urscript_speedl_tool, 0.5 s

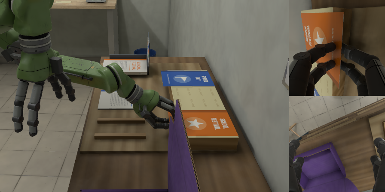R -215 378 578, 0 100 0, 34 0 94, 126, tips 18 -74 147, 18 74 147, -18 74 147, -18 -74 147. L 101 577 824, 77 64 2, -64 77 -2, 1, tips 18 8 146, 18 -9 147, -18 -10 147, -18 7 146. Base. Camera 644, 1 50 86, 100 -2 0

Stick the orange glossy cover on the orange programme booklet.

speedl(in_tool([0.000, 0.000, 0.000, 0.00, 0.00, 0.00]), a=5) # right
rq_move(0) # right
set_thumb([0.000, 0.000, 0.000]) # right
set_index([0.000, 0.000, 0.000]) # right
set_middle([0.000, 0.000, 0.000]) # right
set_ring([0.000, 0.000, 0.000]) # right
speedl(in_tool([0.000, 0.000, 0.000, 0.00, 0.00, 0.00]), a=5) # left
rq_move(254) # left
set_thumb([0.000, -0.017, -0.011]) # left
set_index([0.000, 0.028, -0.019]) # left
set_middle([0.000, 0.030, -0.019]) # left
set_ring([0.000, -0.027, -0.018]) # left
set_base([0.000, 0.000, 0.000])
